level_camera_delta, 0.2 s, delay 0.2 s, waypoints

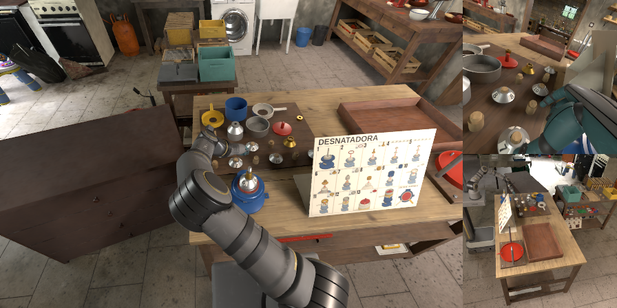R 23 637 561, 0 90 43, 100 -3 6, 50, tips 13 -3 104, 13 82 105, 5 37 62. Base. Head -6 49. Camera 741, 0 75 66, 100 0 0

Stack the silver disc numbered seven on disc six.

R496546516501493501499t499501500m500500500 B500500500 E500499
